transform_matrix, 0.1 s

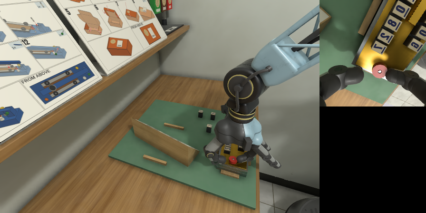R 665 200 55, 0 0 -100, -91 -42 0, 33, tips 0 -26 158, 30 125 157, 0 30 161, -30 122 159. Camera 695 590 511, 37 -74 -56, -91 -40 -8
matrix: 0.418 -0.908 0.000 0.665 -0.908 -0.418 -0.003 0.200 0.003 0.002 -1.000 0.055; gripper: 0.033; thumb: 0.000 -0.026 0.158; index: 0.030 0.125 0.157; middle: 0.000 0.030 0.161; ring: -0.030 0.122 0.159

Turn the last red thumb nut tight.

matrix: 0.418 -0.908 0.003 0.659 -0.908 -0.418 -0.003 0.209 0.004 -0.001 -1.000 0.054; gripper: 0.024; middle: 0.000 0.020 0.159; ring: -0.030 0.125 0.156
